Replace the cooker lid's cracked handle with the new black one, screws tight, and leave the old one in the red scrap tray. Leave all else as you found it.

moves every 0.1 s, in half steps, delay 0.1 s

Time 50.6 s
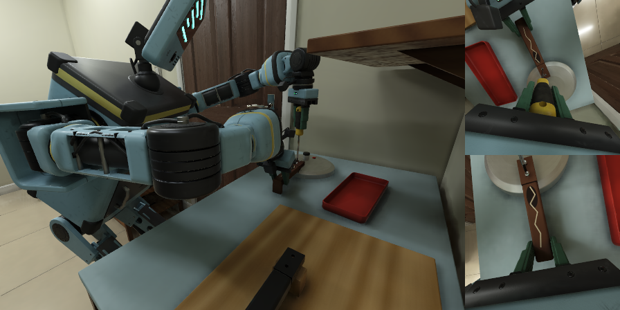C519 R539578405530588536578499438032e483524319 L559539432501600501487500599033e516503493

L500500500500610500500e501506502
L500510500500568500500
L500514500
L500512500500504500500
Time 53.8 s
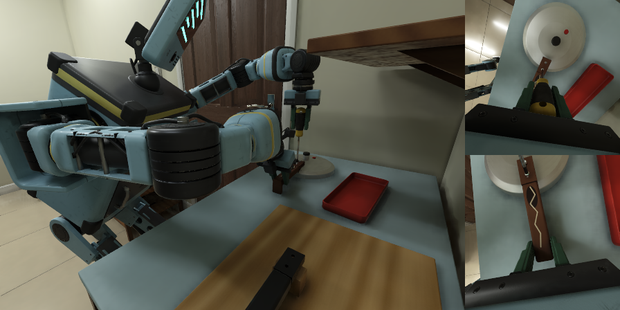C519 R539578405530588536578499438032e483524319 L559540432500600500588500453033e512491492

L500500500501612502500
L500500500498616501500e507514501
L501500502498616501500
L500498500498618501500e505512502
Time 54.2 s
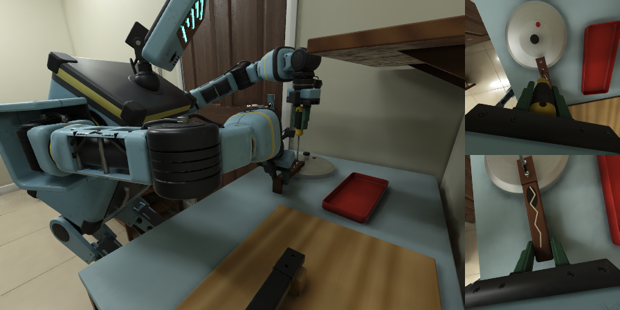C519 R539578405530588536578499438032e483524319 L559539432499600500531501405033e513494492

L500500500501618502500
L500498500501618502500
L500500500501616502500e504510498
L500500500500616500500
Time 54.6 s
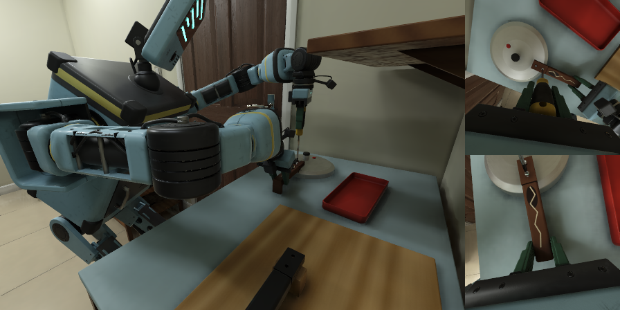C519 R539578405530588536578499438032e483524319 L559539432499600501445500416033e515498492

L500500500498618501500e503508501
L500500500499618503500
L500498500500618500500
L500500500500618500500e503506501
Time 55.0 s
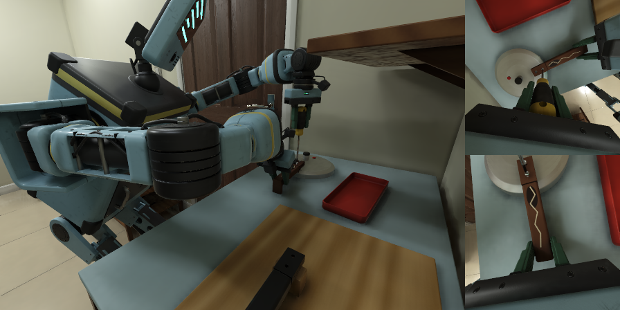C519 R539578405530588536578499438032e483524319 L559539432499600501401499489033e515500492

L500500500500616500500
L499500498500616500500
L500500500501618502500e503512501
L500500500501618502500
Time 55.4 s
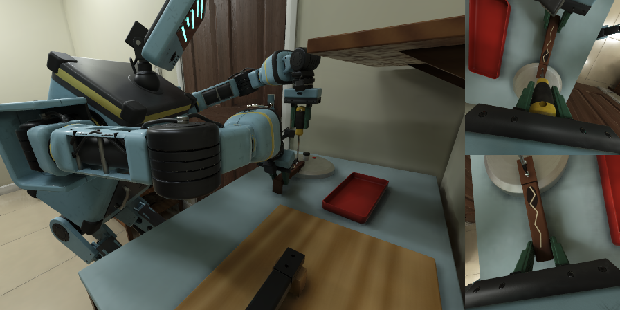C519 R539578405530588536578499438032e483524319 L559539432501600501428500570033e516502492

L499500498499618503500e501508502
L500500500498618501500
L503498501498616501500e501504502
L500502500500608500500
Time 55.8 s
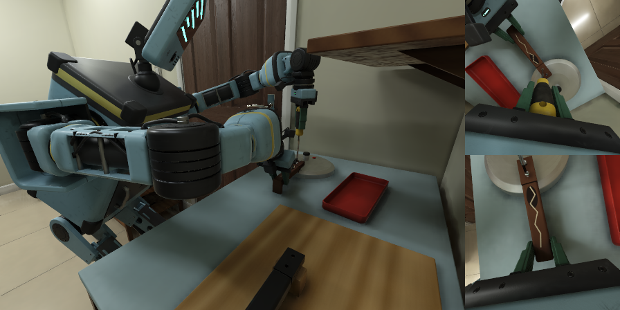C519 R539578405530588536578499438032e483524319 L559539432500600501498499600033e517504493

L499508498500568500500
L500516500500524500500
L500512500500504500500
hold
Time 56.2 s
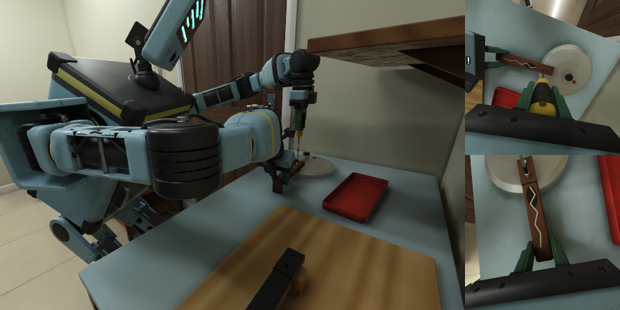C519 R539578405530588536578499438032e483524319 L559540432501600500558499582033e517506493

hold
hold
L501508502500450500500
L501508502500400500500e498492501
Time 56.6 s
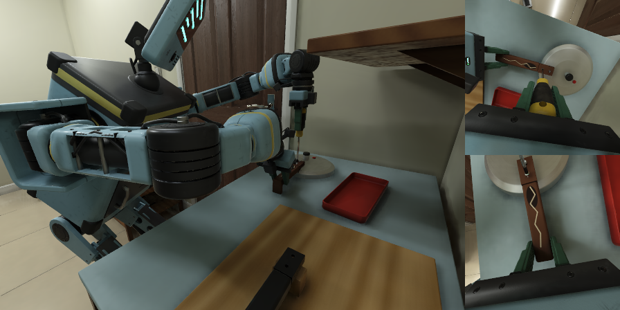C519 R539578405530588536578499438032e483524319 L559540432501600500558499581033e517506493

L503508501500382500500e497488499
L500508500500382500500e499492498
L500508500500380500500e498496501
L500508500500380500500e499494498
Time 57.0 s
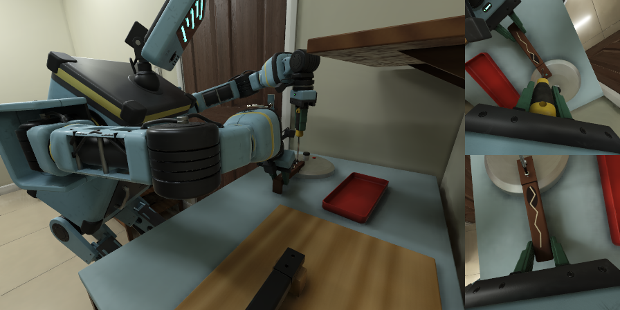C519 R539578405530588536578499438032e483524319 L559540432501600500483500598033e516504493

L500508500500380500500e499494498
L500508500500380500500e499492498
L500508500500380500500e499494498
L500508500500380500500e499494498
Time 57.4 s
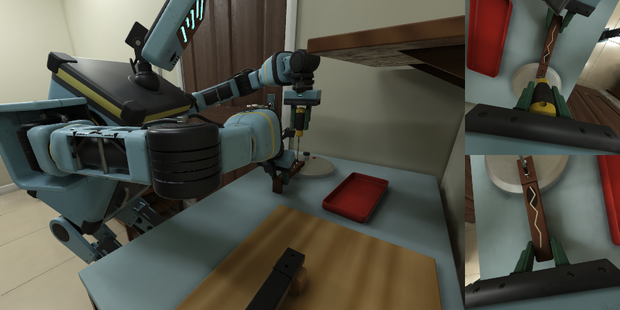C519 R539578405530588536578499438032e483524319 L559540432501600501413500549033e516502493

L500508500500380500500e497490499
L500510500500380500500e497490499
L500510500500380500500e499494498
L500510500500380500500e499494498
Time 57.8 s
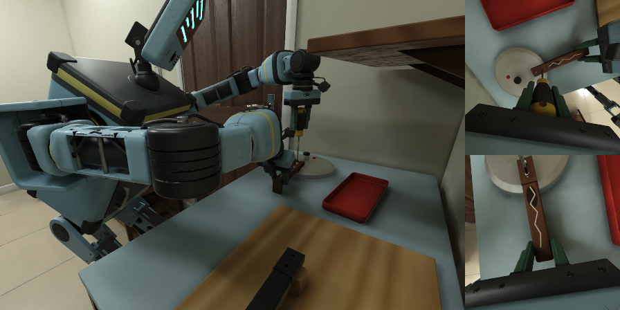C519 R539578405530588536578499438032e483524319 L559540432500600501407501463033e515499493

L502510499500380500500e497492499
L500510500500380500500e497490499
L500510500500380500500e497490499
L501510502500380500500e496492502
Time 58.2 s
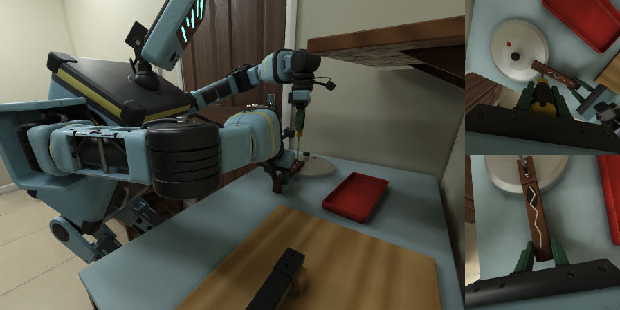C519 R539578405530588536578499438032e483524319 L559540432500600501470501405033e514497492

L501510502500380500500e497490499
L500510500500380500500e496488500
L500510500502380499500e494488501
L500508500502388499500e495488498
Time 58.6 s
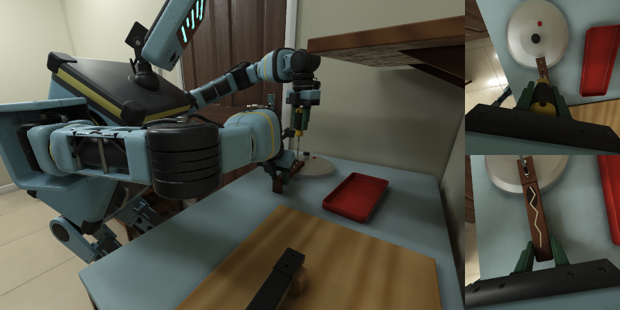C519 R539578405530588536578499438032e483524319 L559540432500600500555500416033e513494492

L501500502500430500500
L501492502500482500500
L501492502501542502500
L500494500501592502500e504508498
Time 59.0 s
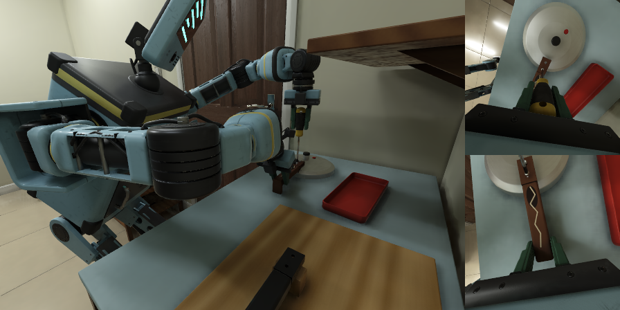C519 R539578405530588536578499438032e483524319 L559540432500600499589500454033e512492492

L499500498500614500500
L500498500500616500500
L500500500499616503500e506514499
L500500500499618503500
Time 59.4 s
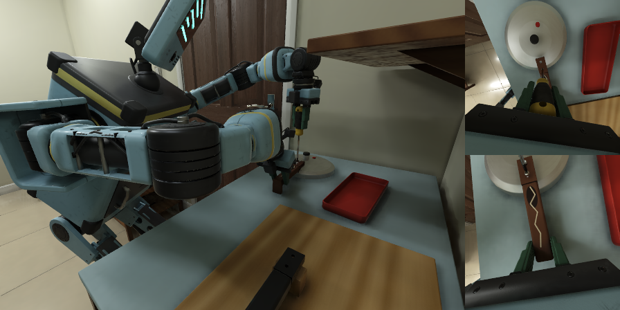C519 R539578405530588536578499438032e483524319 L559539432500600500531500405033e513495492

L500500500500618500500e505510497
L501500502500616500500
L500498500501616502500e504510498
L500500500501618502500
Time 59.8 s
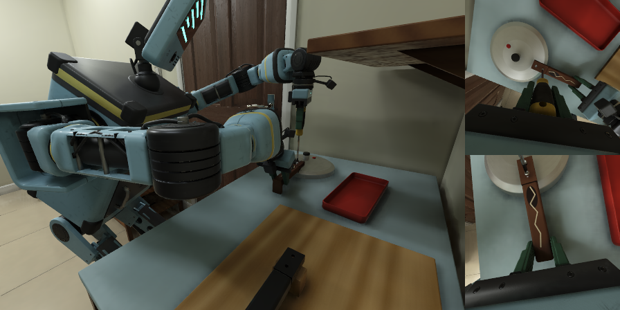C519 R539578405530588536578499438032e483524319 L559539432500600501446500416033e515498492

L499500498501618502500e504510498
L500500500498618501500
L500500500498618501500e502508504
L500500500501616502500
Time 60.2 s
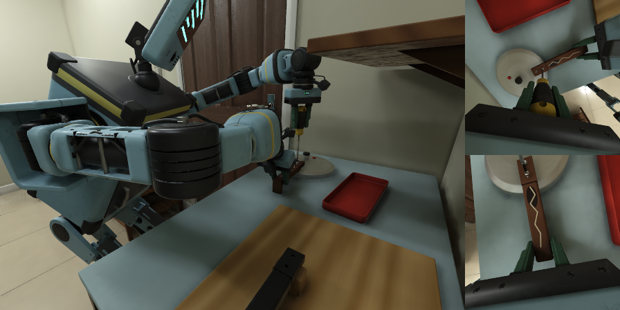C519 R539578405530588536578499438032e483524319 L559539432500600501401500489033e515500492

L500498500500616500500
L500500500500618500500e503506501
L500500500500618500500
L501500497499618503500
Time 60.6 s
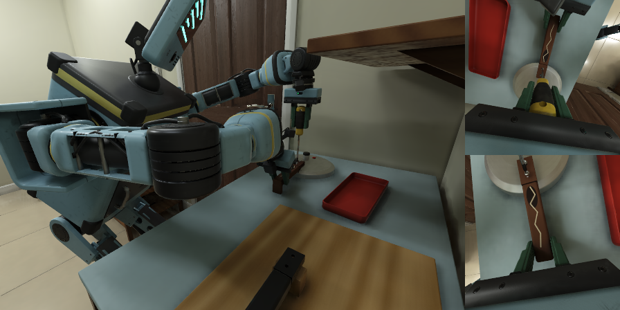C519 R539578405530588536578499438032e483524319 L559539432501600501428500570033e516502492

L500500500499618503500e503510501
L500500500500616500500
L500500500500616500500e501506502
L500502500501610502500
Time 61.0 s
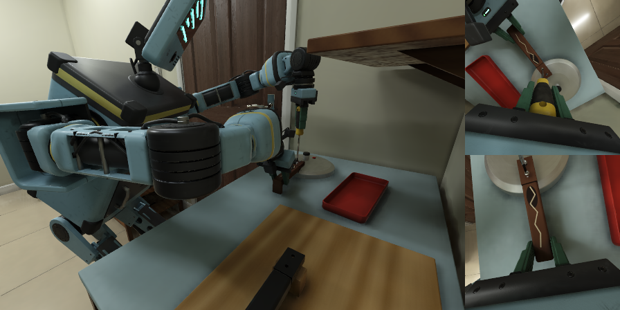C519 R539578405530588536578499438032e483524319 L559539432501600501498499600033e517505492

L500508500498568501500
L500516500498524501500
L500512500500504500500
hold
